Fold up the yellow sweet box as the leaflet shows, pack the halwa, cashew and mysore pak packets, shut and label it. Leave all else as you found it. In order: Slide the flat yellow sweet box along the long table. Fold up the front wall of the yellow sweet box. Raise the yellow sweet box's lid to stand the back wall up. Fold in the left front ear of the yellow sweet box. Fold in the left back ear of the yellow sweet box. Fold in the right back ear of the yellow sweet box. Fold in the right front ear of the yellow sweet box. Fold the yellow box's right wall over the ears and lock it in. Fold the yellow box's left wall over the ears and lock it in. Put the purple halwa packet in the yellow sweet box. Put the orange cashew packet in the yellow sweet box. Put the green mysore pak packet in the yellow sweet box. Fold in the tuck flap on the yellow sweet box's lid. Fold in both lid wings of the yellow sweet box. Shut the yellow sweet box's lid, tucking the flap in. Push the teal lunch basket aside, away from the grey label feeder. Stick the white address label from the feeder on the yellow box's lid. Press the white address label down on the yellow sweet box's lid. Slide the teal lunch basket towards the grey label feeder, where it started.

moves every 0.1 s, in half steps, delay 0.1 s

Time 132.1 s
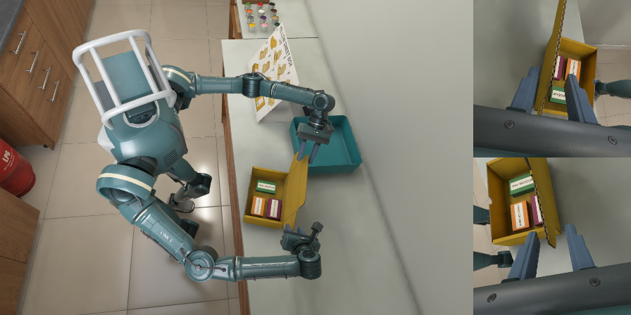C560 R565741317504574568597513481033e489715281 L575722370478570432402488518033e529708449

hold
R500500500500500500467 L500500500500500500467
hold
hold
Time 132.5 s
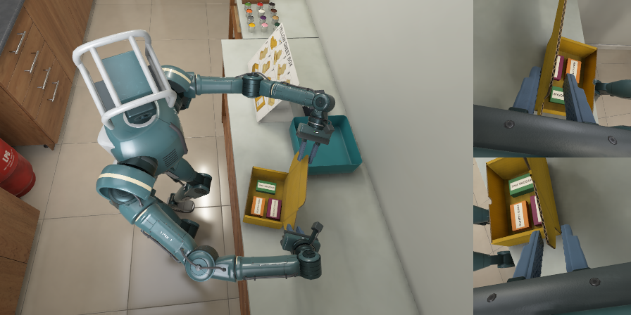C560 R565741317504574568597512481015e489715282 L575722370478570432402488518021e529708449

hold
hold
hold
L499500501499502496500
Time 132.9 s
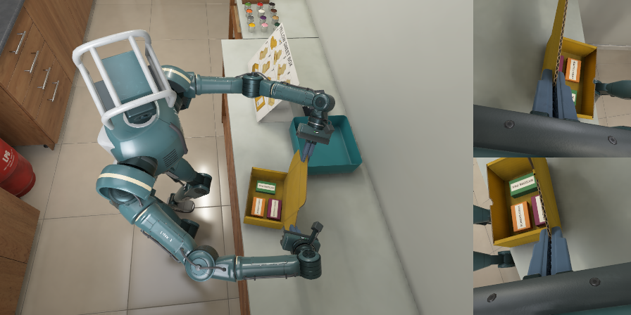C560 R564741317503574568597513482002e489715282 L575722370479570432402488517003e529708449

L494502502496502477500
L489502502493502456500
L486504505490502447500
L486504505491504444500
